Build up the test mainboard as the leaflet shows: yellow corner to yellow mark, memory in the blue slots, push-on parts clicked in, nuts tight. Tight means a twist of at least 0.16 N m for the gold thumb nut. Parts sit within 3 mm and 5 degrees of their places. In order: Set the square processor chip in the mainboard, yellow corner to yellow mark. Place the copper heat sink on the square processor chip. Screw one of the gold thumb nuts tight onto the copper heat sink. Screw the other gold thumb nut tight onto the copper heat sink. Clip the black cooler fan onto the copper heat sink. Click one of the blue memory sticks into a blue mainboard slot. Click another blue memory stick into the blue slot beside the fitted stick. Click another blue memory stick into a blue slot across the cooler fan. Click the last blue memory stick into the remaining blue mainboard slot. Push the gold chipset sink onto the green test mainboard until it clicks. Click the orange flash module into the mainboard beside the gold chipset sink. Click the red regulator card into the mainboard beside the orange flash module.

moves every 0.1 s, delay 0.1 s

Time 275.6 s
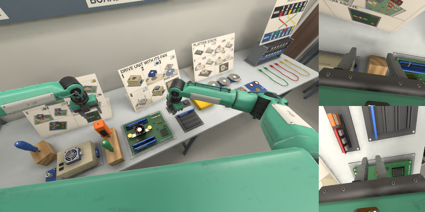C554 R527664356499600500542500409018e611599318 L409648339500600500591500542069e351564272

R545503512
R531502507
R516500503
hold
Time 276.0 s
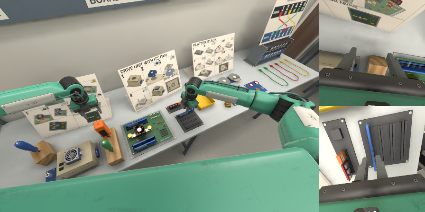C554 R546666362499600500542500409018e623594312 L409648340500600500591500542069e351564273

hold
hold
hold
hold
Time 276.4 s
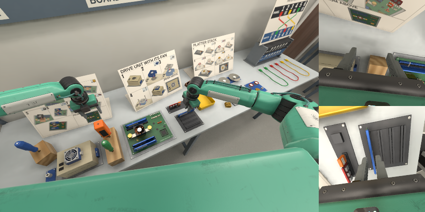C554 R548666362500600500542500409018e624593312 L409648340500600500591500542069e351564273

hold
R499500499
hold
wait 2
R501509499
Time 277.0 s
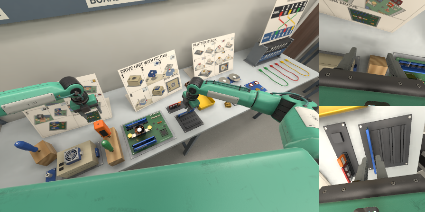C554 R547666362500600500542500409018e623594312 L409648340500600500591500542069e351564273

R500518499
R500522498
R500519499
R501511499
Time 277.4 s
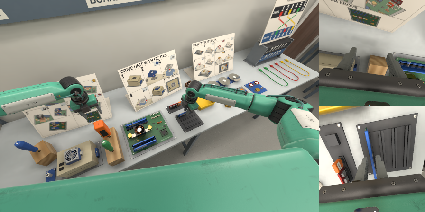C554 R547673362500600500542500409018e622596311 L409648340500600500591500542069e351564273

hold
hold
R500499499501500500482
hold
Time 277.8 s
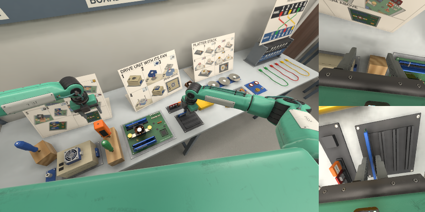C554 R547675362500600500542500409017e622598311 L409648340500600500591500542069e351564273

hold
hold
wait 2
R500491498
R498482498
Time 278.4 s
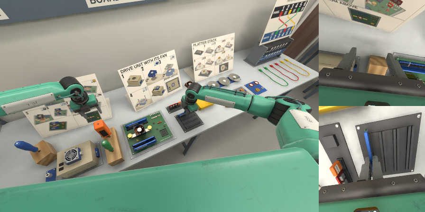C554 R547675362500600501542501409005e622598311 L409648340500600500591500542069e351564273

R486475496
R471474493
R456477491
R447483490e465504523
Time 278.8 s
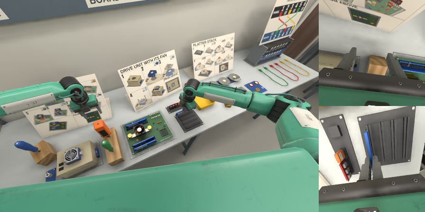C554 R541666360500600501542501409005e619596314 L409648340500600500591500542069e351564273

R443488489e459506523
R443491488e456508521
R443494487e453509518
R443495487e451509516
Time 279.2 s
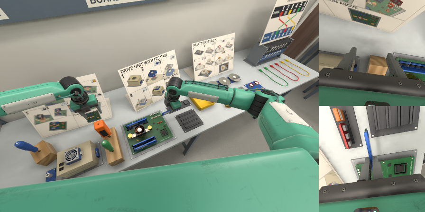C554 R517661356500600500542500409005e603598323 L409648339500600500591500542069e351564272

R443496488e449508513
R443498488e448507511
R443500488500500501500
R444502488
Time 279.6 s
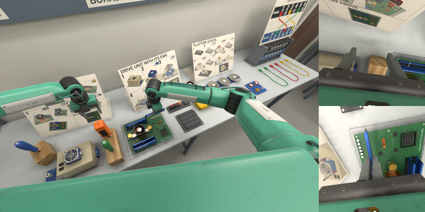C554 R492660351500600500542500409005e582602329 L409648339500600500591500542069e351564273

R447507488
R453512489
R468515492
R484515496
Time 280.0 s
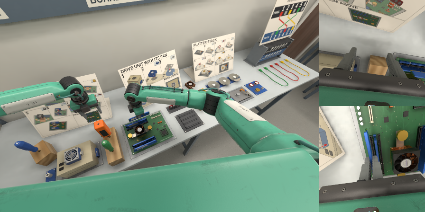C554 R469663346500600500542500409005e560605329 L409648339500600500591500542069e352564273

R496510499
hold
hold
hold
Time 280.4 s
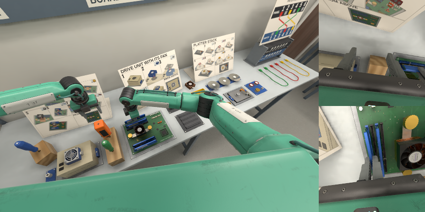C554 R464668346499600500542500409005e555607327 L409648339500600500591500542069e351564273

hold
hold
hold
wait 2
R502504499
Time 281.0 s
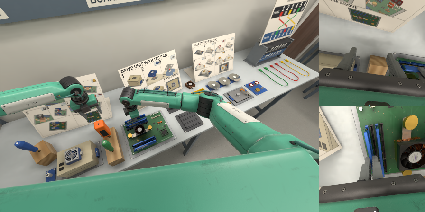C554 R464668346499600500542500409005e555607327 L409648339500600500591500542069e351564273

R502509499
R501510499
R500509499
R502509500
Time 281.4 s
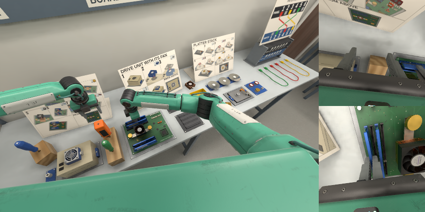C554 R464671345499600500542500409005e555608327 L409648340500600500591500542069e351564273

R502510500
R502513500
R502516500
R502516499
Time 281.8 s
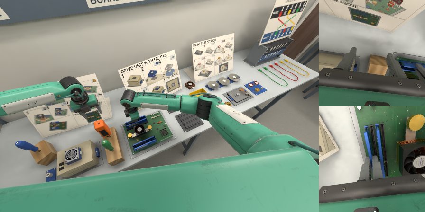C554 R464673346499600500542501409005e554609327 L409648340500600500591500542069e351564274

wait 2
R502508499
R502504499
R502501499
R502497499
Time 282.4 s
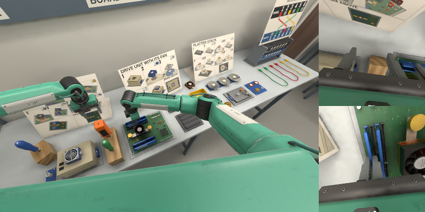C554 R464673346499600500542500409005e554609326 L409648340500600500591500542069e351564273

hold
hold
R502497499500500500510
R502497499500500500508
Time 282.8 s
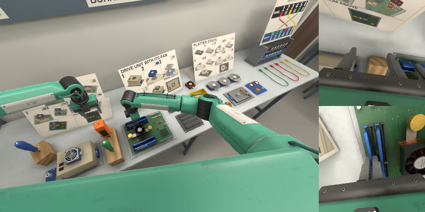C554 R464673345499600500542500409005e555609326 L409648339500600500591500542069e352564272

hold
hold
R501499500
hold
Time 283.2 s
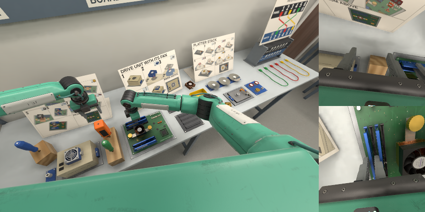C554 R465673346499600500542500409013e555609326 L409648340500600500591500542069e351564273

hold
hold
R501490499
R503482499
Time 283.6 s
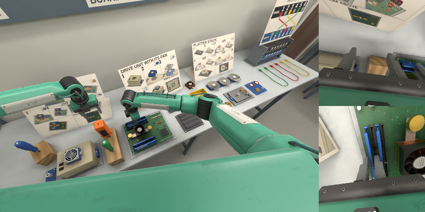C554 R465673346499600500542500409013e555609326 L409648339500600500591500542069e351564273

R513482500e512491506
R527486500500500500540e525492506
R544487501500500500540
R557486503500501500540
